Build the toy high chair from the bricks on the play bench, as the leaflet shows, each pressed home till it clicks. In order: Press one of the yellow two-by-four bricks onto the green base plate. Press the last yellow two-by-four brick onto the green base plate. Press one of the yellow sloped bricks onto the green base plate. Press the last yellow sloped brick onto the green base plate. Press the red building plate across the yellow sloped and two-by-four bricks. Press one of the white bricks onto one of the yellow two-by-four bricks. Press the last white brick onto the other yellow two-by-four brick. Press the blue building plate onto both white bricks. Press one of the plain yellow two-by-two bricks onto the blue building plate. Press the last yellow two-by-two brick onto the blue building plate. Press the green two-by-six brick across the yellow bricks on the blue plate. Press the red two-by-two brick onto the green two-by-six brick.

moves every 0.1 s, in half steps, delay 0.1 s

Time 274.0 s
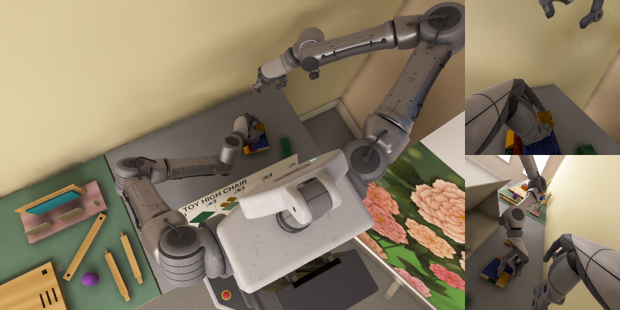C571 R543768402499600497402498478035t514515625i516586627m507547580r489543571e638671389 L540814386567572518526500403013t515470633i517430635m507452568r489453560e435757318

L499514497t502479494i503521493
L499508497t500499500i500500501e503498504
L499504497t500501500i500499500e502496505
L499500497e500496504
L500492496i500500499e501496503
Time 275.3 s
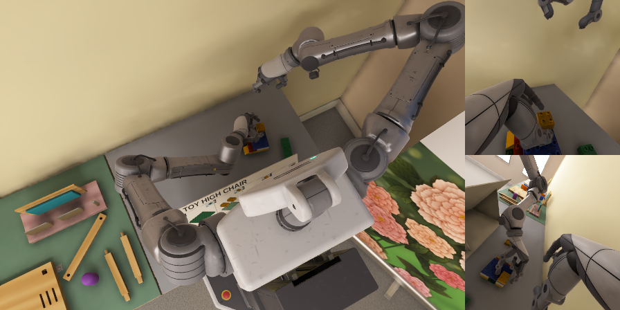C571 R543768402499600497402498478035t514515625i516586627m507547580r489543571e638671389 L540814386567572518526500403028t514480633i517419635m507453577r489455568e435756319

R507494544 L482462487501510503500e470458514
R512498566 L471468478499522506500
R513500576 L463478475498530508500r500500501
R513500576 L463486475497536510500
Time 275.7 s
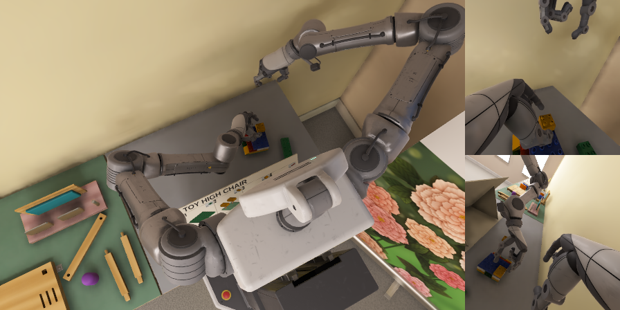C571 R545767411499600497402498478035t514515625i516586627m507547580r489543571e638673390 L536808384566574513519501402028t514480633i517419635m507453580r489456571e429748321

R512500562 L465490476499538511500
R509500545e485512512 L469492478500536509500
R505500525e486506511 L469494478500536509500
R500498509 L469496478501536512500
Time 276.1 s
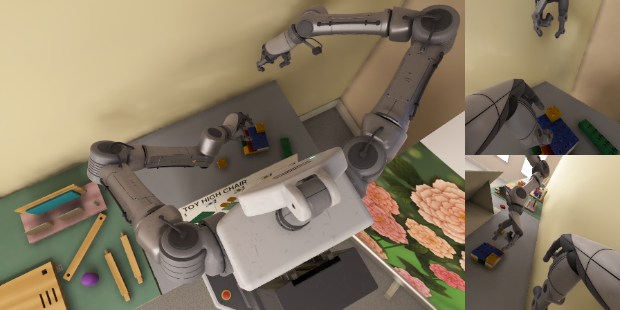C571 R547768425499600496402498478035t514515625i516586627m507547580r489543571e636677392 L529806379562578497494501400028t514480633i517419635m507453580r489456572e421735322

L471496478501536512500
L473498478502536510500
L473498478503538508500
L474500480504538509500
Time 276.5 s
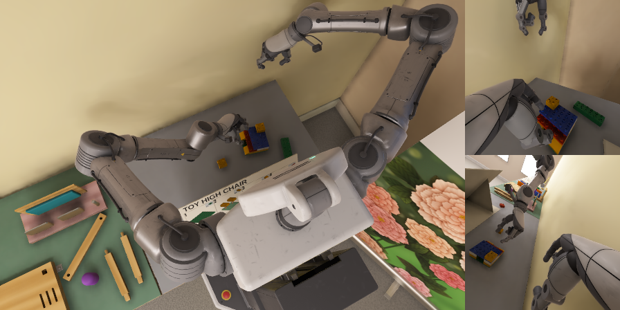C571 R547768426499600497402498478035t514515625i516586627m507547580r489543571e635677392 L523806374553583483468500405028t514480633i517419635m507453580r489456572e418724325

L474500480504536511500
L475500478504536509500
L473498478504536509500
L471500477506536510500
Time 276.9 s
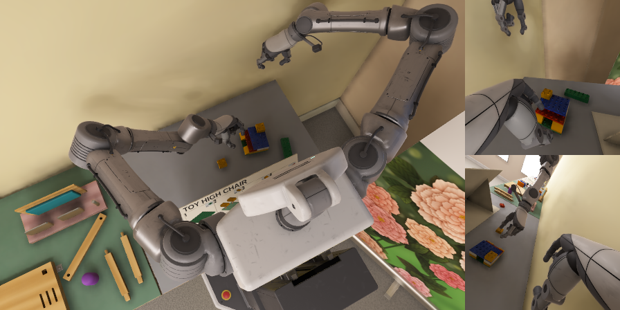C571 R547768426499600497402498478035t514515625i516586627m507547580r489543571e635677392 L517806369541587473444500417028t514480633i517419635m507453580r489456572e418716327

L473500478507536508500
L472504475505536507500
R499498497 L473504473508536506500e501492503
L470506471508534506500e498498499
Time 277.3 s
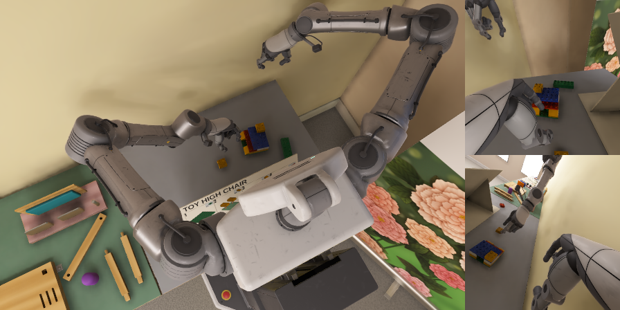C571 R547768426499600497402498478035t514515625i516586627m507547580r489543571e635677392 L511807365528591468425500434028t514480633i517419635m507453580r489456572e418710329

L469510469508534506500
L471514470506532505500
L478520473505524503500
L488526480504514502500
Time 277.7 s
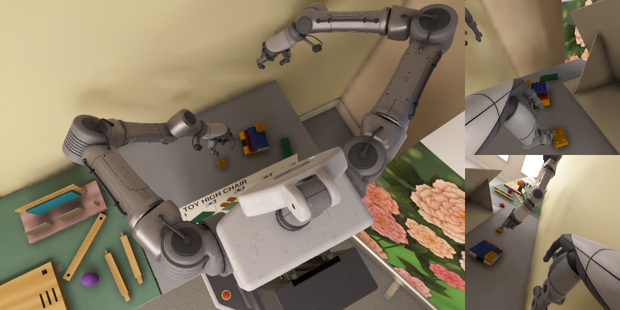C571 R547768426499600497402498478035t514515625i516586627m507547580r489543571e635677392 L504809359516593468411500454028t514480633i517419635m507453580r489456572e417709328

L496524487
L499514493
L500506496
hold
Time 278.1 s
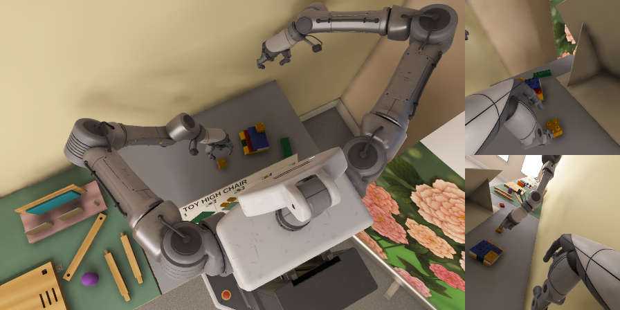C571 R547768426499600497402498478035t514515625i516586627m507547580r489543571e635677392 L502814356514594469408500460028t514480633i517419635m507453580r489456572e417712327

hold
hold
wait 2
L501512494
L500528491
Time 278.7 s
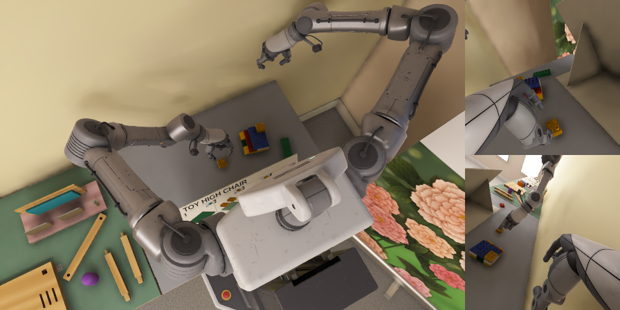C571 R547768426499600497402498478035t514515625i516586627m507547580r489543571e635677392 L503814356514594469408500460028t514480633i517419635m507453580r489456572e417713327

L500540487500502500500
L502542487
L502536487
L503524490
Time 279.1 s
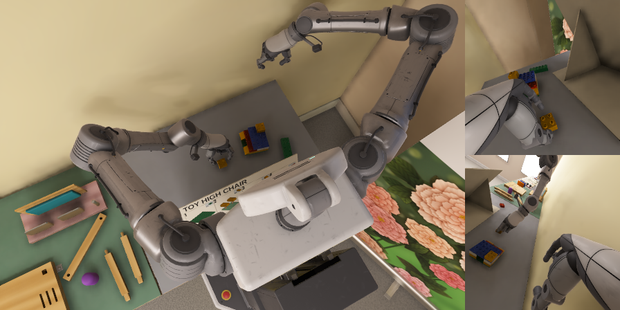C571 R547768426499600497402498478035t514515625i516586627m507547580r489543571e635677392 L503823354513594468408500461028t514480633i517419635m507453580r489456572e418719327

L502514492
hold
L499502497
hold
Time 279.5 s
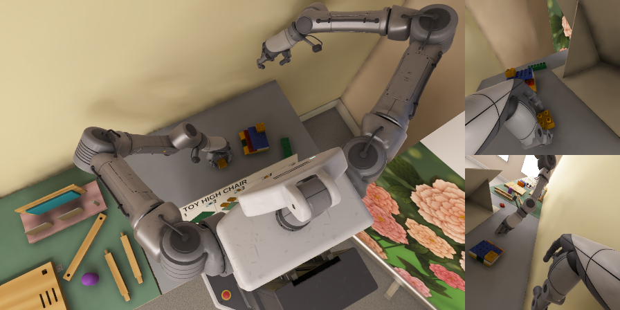C571 R547768426499600497402498478035t514515625i516586627m507547580r489543571e635677392 L503826353513594469408500461028t514480633i517419635m507453580r489456572e419722326

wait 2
Lt500498501i499503500
Lt500496501i499504500
Li500504500
Lt501495500i500505500
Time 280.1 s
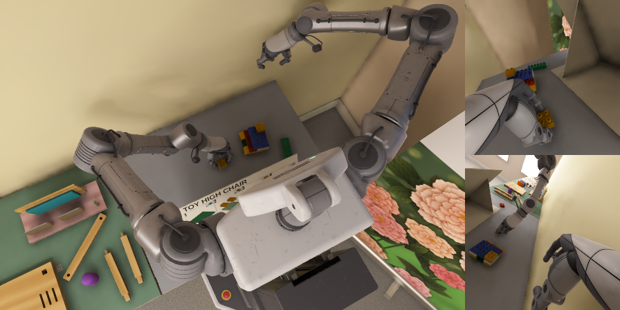C571 R547768426499600497402498478035t514515625i516586627m507547580r489543571e635677392 L503826353513594469408500461024t514477634i516422635m507453580r489456572e419723326

Lt501495500i500505500
Lt501495500i500505500
Lt501495500i500505500
Lt500499500i500501500
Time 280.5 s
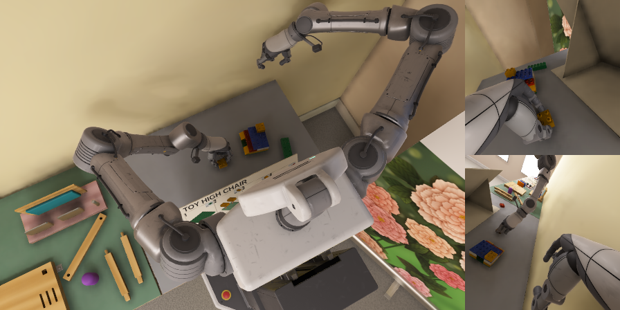C571 R547768426499600497402498478035t514515625i516586627m507547580r489543571e635677392 L503826353513594469408500461016t515472635i516427636m507453580r489456572e419723326

Lt501485496i502515496m500500499r500500498
Lt503470489i505529489m500500496r500500497
Lt505461482i507538482r500500497
Lt504462483m500500497r500500497
Lt504463484i505539482m500500497r500500497
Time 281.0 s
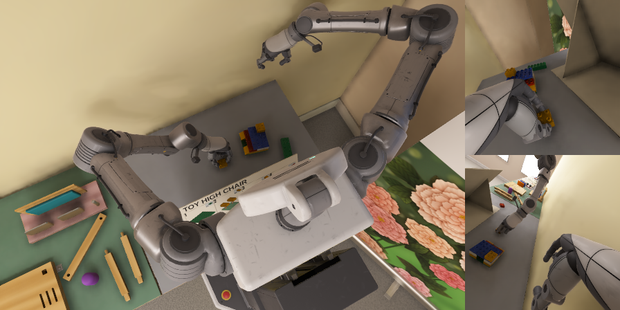C571 R547768426499600497402498478035t514515625i516586627m507547580r489543571e635677392 L503826353513594469408500461013t515469634i518428635m507453576r489456569e419723326

Lt504463484i507539482m500500497r500500497
Lt504463484m500500497r500500497
Lt504463484m500500497r500499497
Lt504463484m500500497r500499497
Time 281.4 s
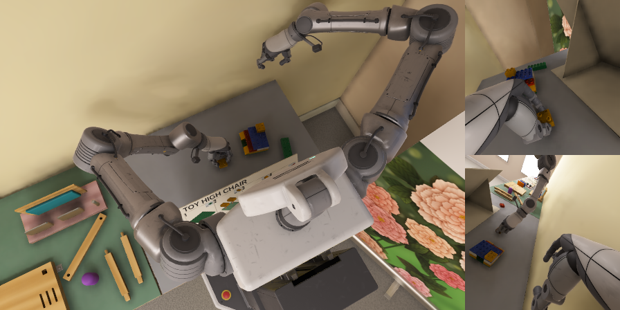C571 R547768426499600497402498478035t514515625i516586627m507547580r489543571e635677392 L503826353513594469408500461012t515469634i517428635m507453573r489456565e419723326

L503486499t504463484m500500497r500499497
L508466502t504463484m500499497
L527450509500502500500t504463484r500499498
L555444521500506500500t504463484r499498499
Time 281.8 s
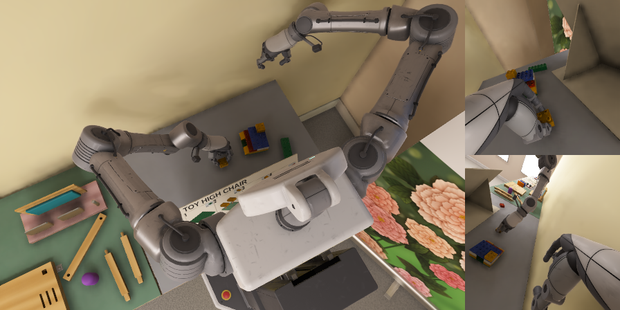C571 R547768426499600497402498478035t514515625i516586627m507547580r489543571e635677392 L504823354513594469408500461013t515469634i516428635m507452569r489455561e419720327

L579446531500510500500t504463484
L590454539500512500500t504463484
L596462541501512498500t504463484
L597468539501512498500t504463484
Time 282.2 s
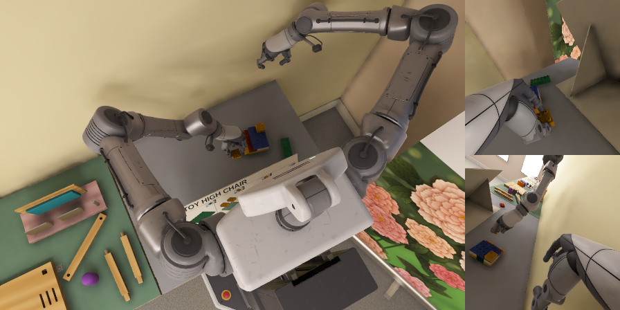C571 R547768426499600497402498478035t514515625i516586627m507547580r489543571e635677392 L519812360511594468406500466013t515469634i516428635m507452568r488453560e430712338

L593472538503510499500t504463484
L589480536503510499500t504463484
L572494527t504463484
L542510514t504463484
